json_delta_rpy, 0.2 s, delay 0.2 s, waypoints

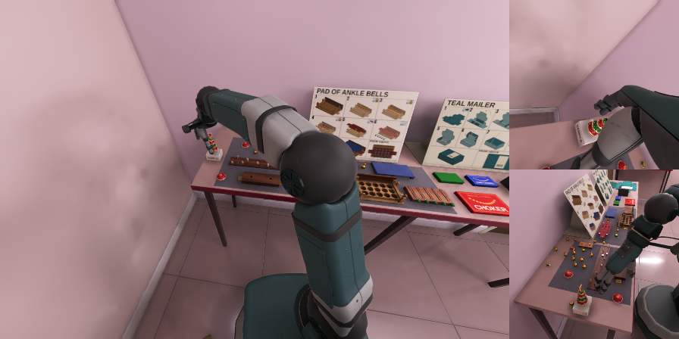R 561 371 172, 0 0 -100, 82 57 0, 96, tips 15 -12 123, 21 106 124, 4 106 125. Base. Camera 21 173 579, 70 0 -71, 0 -100 0

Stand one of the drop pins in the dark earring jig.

{"arm": {"grip": 0.90, "index": {"index_x": -4.0, "index_y": 0.0, "index_z": 0.0}, "middle": {"middle_x": 0.0, "middle_y": -44.3, "middle_z": -15.0}}}
